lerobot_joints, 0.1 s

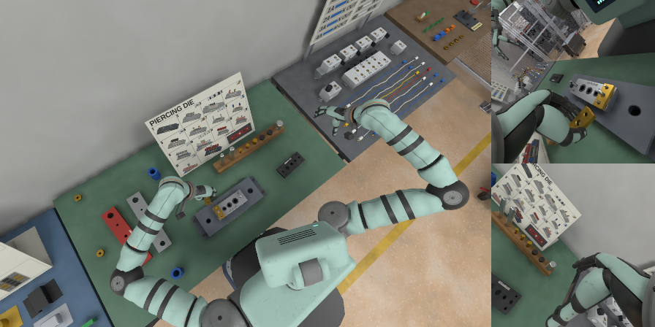R joints 65 144 -44 118 146 -64 23, 376 -440 1123, 0 0 -100, 100 0 0, 81, tips 13 -10 103, 20 89 104, 5 90 105. L joints 80 52 -51 105 135 -90 -14, 449 57 947, 1 1 -100, 31 95 2, 19, tips 13 -24 104, 20 -56 105, 5 -56 105. Torso joints 176. Base. Camera 241 112 1844, 24 -28 -93, -61 -79 8
{"right_j1.pos": 65.3, "right_j2.pos": 143.6, "right_j3.pos": -44.3, "right_j4.pos": 117.7, "right_j5.pos": 146.0, "right_j6.pos": -64.4, "right_j7.pos": 23.2, "right_grip.pos": 100, "right_thumb_x.pos": 12.6, "right_thumb_y.pos": -10.3, "right_thumb_z.pos": 103.3, "right_index_x.pos": 19.9, "right_index_y.pos": 88.9, "right_index_z.pos": 104.3, "right_middle_x.pos": 5.3, "right_middle_y.pos": 89.6, "right_middle_z.pos": 105.3, "left_j1.pos": 80.4, "left_j2.pos": 52.1, "left_j3.pos": -51.0, "left_j4.pos": 105.2, "left_j5.pos": 135.2, "left_j6.pos": -90.3, "left_j7.pos": -13.8, "left_grip.pos": 24, "left_thumb_x.pos": 13.1, "left_thumb_y.pos": -24.3, "left_thumb_z.pos": 104.0, "left_index_x.pos": 20.0, "left_index_y.pos": -56.0, "left_index_z.pos": 104.8, "left_middle_x.pos": 5.4, "left_middle_y.pos": -56.1, "left_middle_z.pos": 104.7, "t1.pos": 175.7, "forward.pos": 0.0, "left.pos": 0.0, "turn_left.pos": 0.0}

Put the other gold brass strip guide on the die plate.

{"right_j1.pos": 65.3, "right_j2.pos": 143.6, "right_j3.pos": -44.4, "right_j4.pos": 117.7, "right_j5.pos": 146.0, "right_j6.pos": -64.3, "right_j7.pos": 23.1, "right_grip.pos": 100, "right_thumb_x.pos": 12.6, "right_thumb_y.pos": -10.3, "right_thumb_z.pos": 103.3, "right_index_x.pos": 20.0, "right_index_y.pos": 88.9, "right_index_z.pos": 104.3, "right_middle_x.pos": 5.4, "right_middle_y.pos": 89.6, "right_middle_z.pos": 105.3, "left_j1.pos": 84.2, "left_j2.pos": 49.0, "left_j3.pos": -53.2, "left_j4.pos": 110.8, "left_j5.pos": 127.6, "left_j6.pos": -83.6, "left_j7.pos": -0.7, "left_grip.pos": 6, "left_thumb_x.pos": 14.0, "left_thumb_y.pos": -38.3, "left_thumb_z.pos": 99.8, "left_index_x.pos": 19.1, "left_index_y.pos": -49.6, "left_index_z.pos": 103.4, "left_middle_x.pos": 5.1, "left_middle_y.pos": -48.5, "left_middle_z.pos": 102.0, "t1.pos": 175.7, "forward.pos": 0.0, "left.pos": 0.1, "turn_left.pos": 0.0}
